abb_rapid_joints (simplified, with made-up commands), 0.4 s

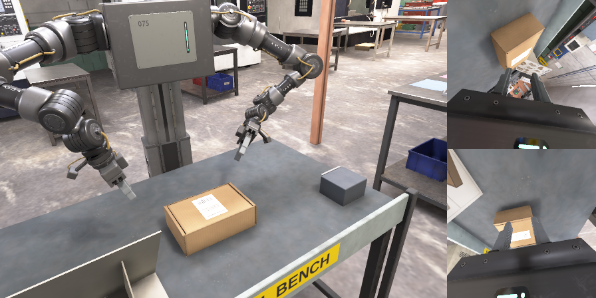R joints 79 50 -105 115 -55 -4 55, 422 -235 200, -4 34 -94, -99 -11 0, 40. L joints 36 58 -120 125 44 -13 -29, 323 174 164, 59 -69 -43, 64 7 77, 40. Torso joints 915. Base. Camera 1191 -257 680, -82 35 -45, 41 91 -5
T_ROB_R: MoveAbsJ [79.4,49.8,-104.5,115.4,-55.2,-4.4,54.9], v10, fine, tool0;
T_ROB_R: g_MoveTo 40.0;
T_ROB_L: MoveAbsJ [35.5,57.9,-119.7,125.1,43.6,-13.4,-28.6], v10, fine, tool0;
T_ROB_L: g_MoveTo 40.2;
Set_torso [914.7];
Set_base [0.0,0.0,0.0];

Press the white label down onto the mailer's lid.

Stop;
